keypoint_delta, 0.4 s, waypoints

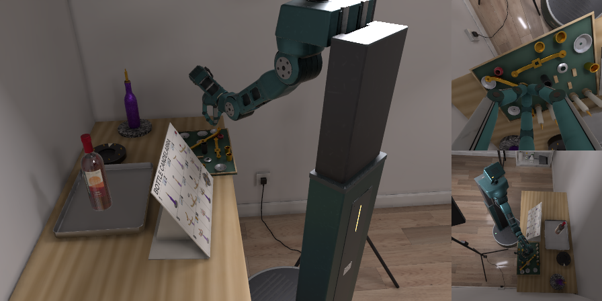R -68 762 1488, -1 100 0, -74 -1 -67, 1, tips 0 -8 153, 8 5 153, -8 5 153. Base. Camera 901, -1 52 85, 100 2 0

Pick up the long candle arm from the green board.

R495488514508500512494501489t500493500i505503500m494504500 B500500500
